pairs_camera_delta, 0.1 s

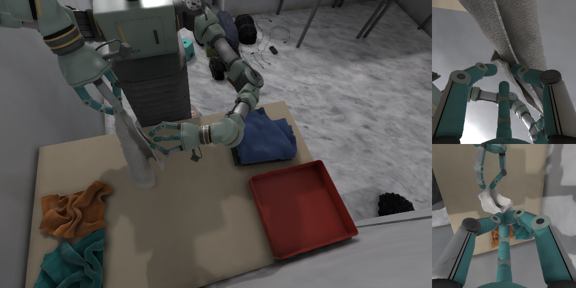R -239 -86 506, 21 63 75, -31 77 -56, 2, tips 0 -6 146, 9 2 143, -9 6 145. L -196 -14 686, -99 9 10, 3 90 -44, 25, tips 0 20 146, 18 -10 147, -18 -10 147. Base. Camera 897, 5 -44 -90

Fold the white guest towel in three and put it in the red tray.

R: position x=+0 y=+0 z=+0 rotation rx=+0.0 ry=+0.0 rz=-0.1 grip=+22 thumb thumb_x=+0 thumb_y=+25 thumb_z=-18 index index_x=-25 index_y=-11 index_z=-20 middle middle_x=+29 middle_y=-17 middle_z=-24 | L: position x=+0 y=+0 z=+0 grip=-1 thumb thumb_x=+0 thumb_y=+1 thumb_z=+0 index index_x=+0 index_y=+0 index_z=+0 middle middle_x=+0 middle_y=+0 middle_z=+0 | base forward=+0 left=+0 turn_left=+0.0
